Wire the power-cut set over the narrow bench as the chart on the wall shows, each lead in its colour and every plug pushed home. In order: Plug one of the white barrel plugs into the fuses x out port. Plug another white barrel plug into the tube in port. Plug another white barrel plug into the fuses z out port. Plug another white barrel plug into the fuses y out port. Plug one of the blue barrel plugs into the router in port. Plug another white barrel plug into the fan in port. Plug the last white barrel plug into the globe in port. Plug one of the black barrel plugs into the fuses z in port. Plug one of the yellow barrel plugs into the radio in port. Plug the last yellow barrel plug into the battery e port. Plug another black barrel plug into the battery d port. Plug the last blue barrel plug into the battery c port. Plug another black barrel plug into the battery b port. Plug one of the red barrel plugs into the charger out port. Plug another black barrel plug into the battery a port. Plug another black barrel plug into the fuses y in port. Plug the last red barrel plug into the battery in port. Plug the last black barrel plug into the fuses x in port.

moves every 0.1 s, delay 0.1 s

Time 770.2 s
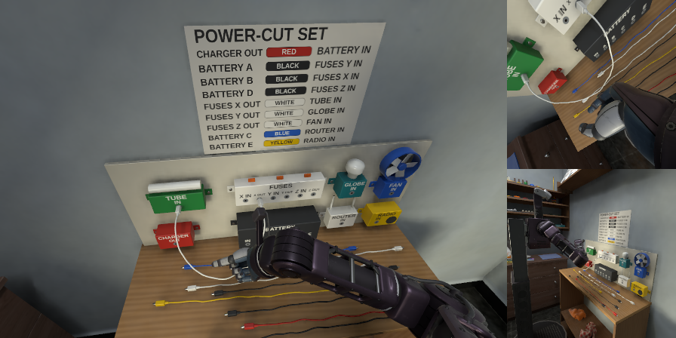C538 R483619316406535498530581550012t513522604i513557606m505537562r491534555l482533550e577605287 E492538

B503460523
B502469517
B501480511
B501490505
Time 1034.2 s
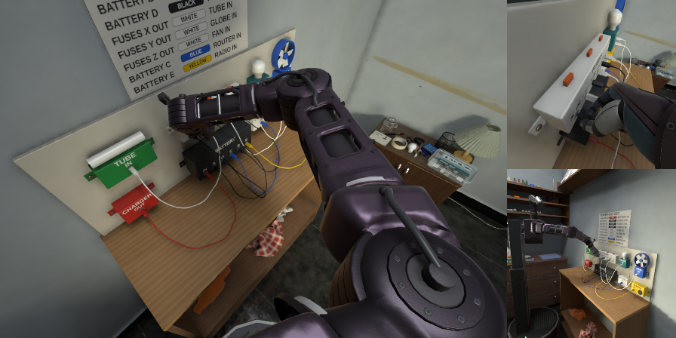C551 R455618378450584520565521573002t514528604i514549605m505537556r492535550l482534545e524557334 E463550

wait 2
Rt500508498i501492498m500500501r500500501
R499499499500501500500t500513496i502487495m500501500r500500499
R497498499499504499500t500515495i502485494m500501498r500501498l500501499
R495498500499507499500t501516495l500501498
R494498500499508499500m500500498r500501498e486496498
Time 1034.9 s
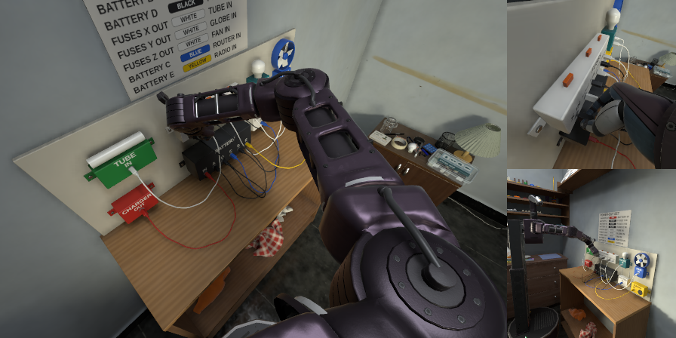C551 R454618378453585522570521568001t512529604i513548605m505538554r492536549l482535544e521558334 E463550

R494499501499507499500t503518493i503482492e485494498
R493499502t504521491i504478490m500500499l500500499e488493498
R492499503t505524489i504475487e489497499
R491499503t506526488i502471484e492498499
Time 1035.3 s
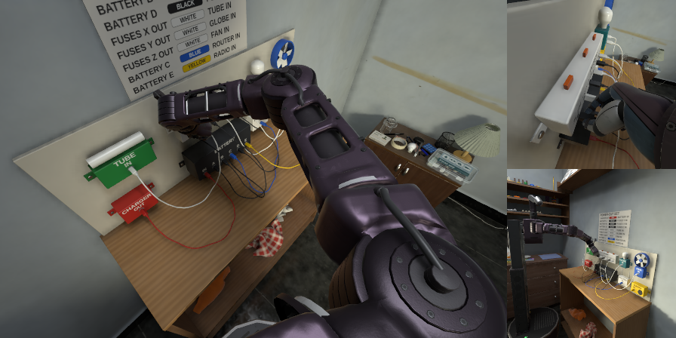C551 R453618379455586524574521564000t510531603i515549605m505538553r492536548l482535543e515555334 E463550

R491499502t508528485i505469481
R492498501t509529484i506468480m500500499
Rr500500499
Ri507468481
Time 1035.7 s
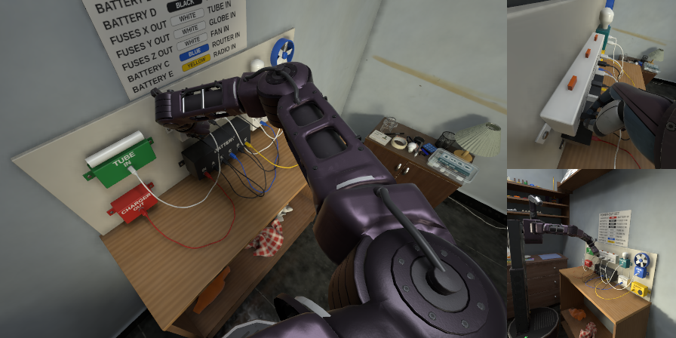C551 R452617379455586524574520564000t510532603i513549605m505538553r492536547l482535543e514555333 E463550

hold
hold
R491499502
R490498503
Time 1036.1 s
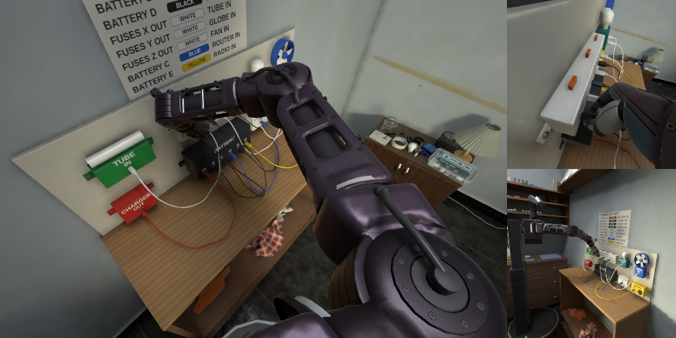C551 R451617380455586524574520564000t509532603i513550605m505538552r492536547l482535543e514555334 E463550

Rt511528485
hold
hold
R495499501501495502500t512524488i506471484
R499500500502492502500t512521490i506474487
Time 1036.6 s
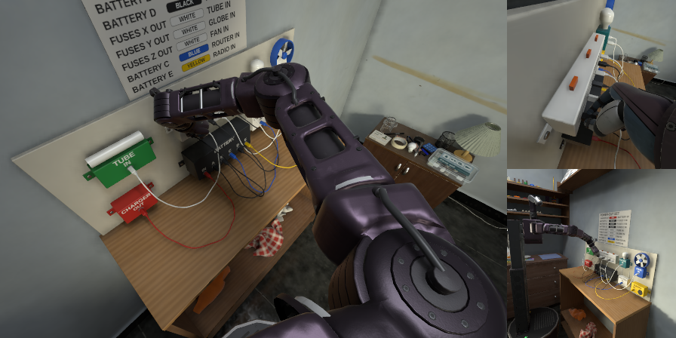C551 R451617380455586523573521566000t509532603i513550605m505538552r492536547l482535543e514555334 E463550

R502500499502491502500t511519492i505476489
R503500499502492502500t509518492i504478490
R502500499501495501500t508517493i504480491
hold
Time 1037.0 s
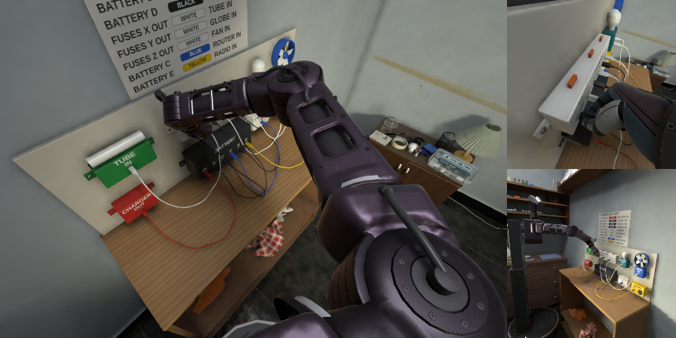C551 R454617379451585520565521573001t514530604i514549605m505538552r492536547l482535543e521555334 E463550

R499499499500499500500t506517493i503482492
hold
Rt505517494
Rt502508497i500490496
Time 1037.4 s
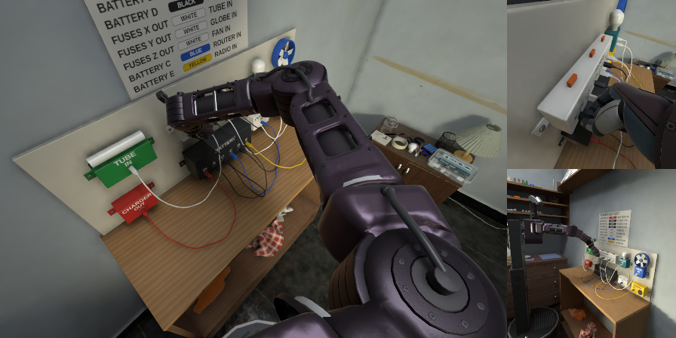C551 R454617379451585520565521573001t515529604i516549605m505538552r492536547l482535543e521555334 E463550

Rt499500500i499499500
R499499499t500498500i499502500
R500499498t500496500i499504500
R505494495t500494500i498506500m500499502r500500501l500500501
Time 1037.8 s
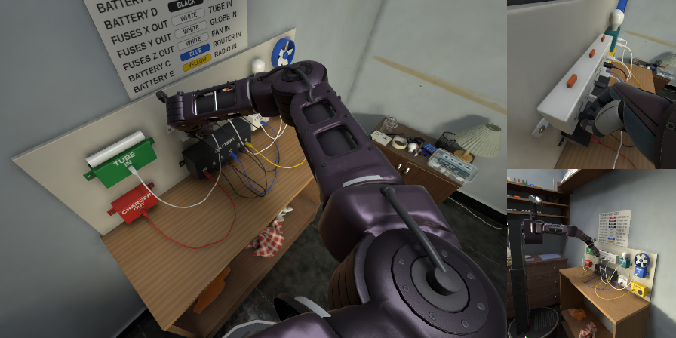C551 R454617379450585520565521573005t514527604i515551606m505538552r492536547l482535543e521555334 E463550

R513485490501499500500i498506500m500499506r500497503l501498502
R524481480502494498500t499497500i499504500m500499507r500498505l501499504
R536485468502487495500r500499503l500499503
R543492460503481492500m500500504r500500502e554487496
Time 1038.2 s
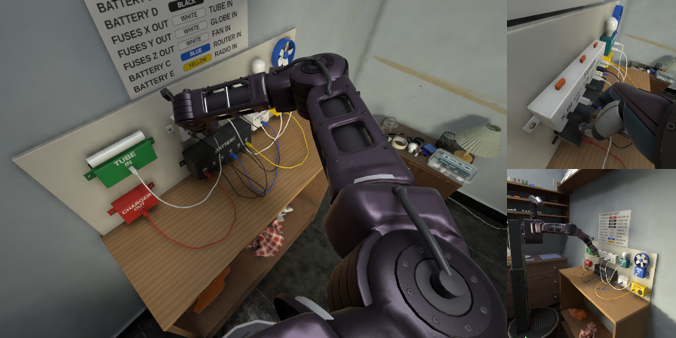C551 R463612372451585518559517579011t513522604i513557606m505536559r492534551l482533546e534551335 E463550

R545498456503476491500m500500502r500500502l500500501e556490492
R542502456503475491500m500500502l500500501e555496488
R538502459503478492500r500500502l500500501e549501486
R532503465502483493500m500501501r500500502l500500501e541504486
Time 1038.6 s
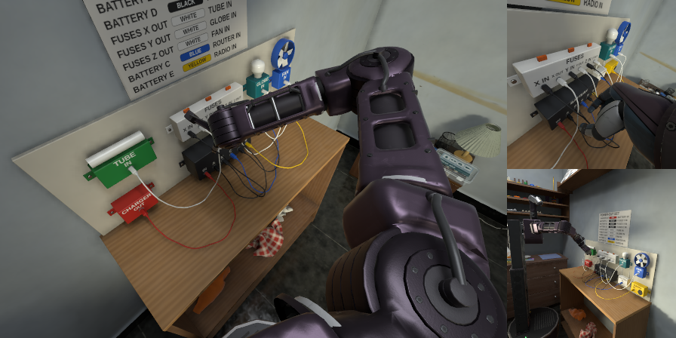C551 R482611354458590508530506595012t513522604i513557606m505536561r492534553l482533547e554548332 E463550

R525501473501489495500m500501501r500500502l501500503e531502488
R516502482500493497500e520502491
R507501491l500500501
hold
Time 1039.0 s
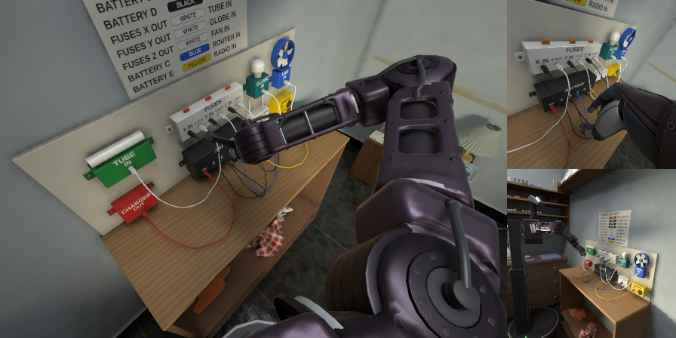C551 R488612348460592505522505597012t513522604i513557606m505537562r492534555l482533550e563549329 E463550

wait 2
Rl501500501
hold
R499500500
R498500500
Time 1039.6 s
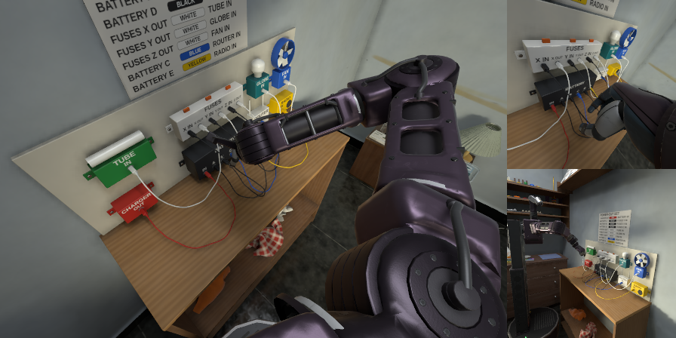C551 R488612349460592504522505597012t513522604i513557606m505537562r492534555l483533550e563549328 E463550

hold
hold
hold
hold
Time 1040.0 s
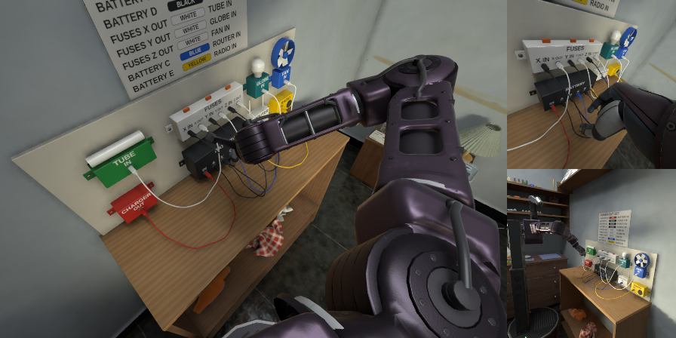C551 R488612349461592504522505597012t513522604i513557606m505537562r492534555l483533550e563549329 E463550

hold
hold
hold
hold
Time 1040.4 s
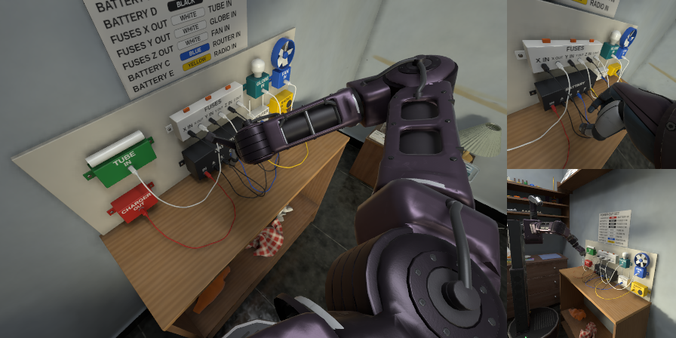C551 R488612349461592504522505597012t513522604i513557606m505537562r492534555l483533550e563549329 E463550

hold
hold
hold
hold
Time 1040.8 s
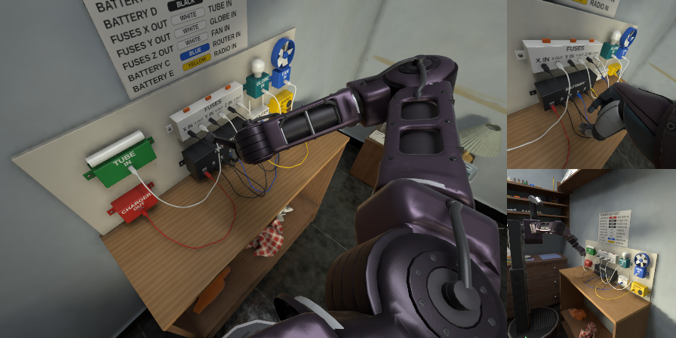C551 R488612349461592504522505597012t513522604i513557606m505537562r492534555l483533550e563549329 E463550

done
